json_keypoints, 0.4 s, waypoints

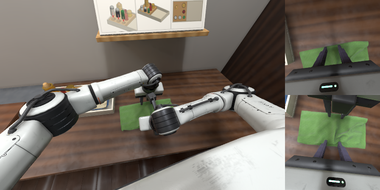R 355 -144 823, 42 -8 -91, -18 -98 1, 46. L 485 -166 823, 25 -5 -97, -17 -98 0, 47. Base. Head -19 49. Camera 144 -25 1305, 62 -21 -75, -32 -95 0
{"right": {"points": [304.6, -133.9, 932.1, 360.5, -110.8, 823.2, 348.7, -176.2, 823.6]}, "left": {"points": [455.4, -160.0, 939.5, 479.6, -198.3, 823.6, 491.2, -132.8, 823.4]}, "base": [0.0, 0.0, 0.000], "head": [-0.328, 0.850]}

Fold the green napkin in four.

{"right": {"points": [303.3, -133.9, 930.1, 359.3, -110.8, 821.3, 347.3, -176.2, 821.6]}, "left": {"points": [456.5, -160.3, 935.9, 480.7, -198.6, 819.9, 492.3, -133.1, 819.7]}, "base": [0.0, -0.1, 0.000], "head": [-0.327, 0.850]}
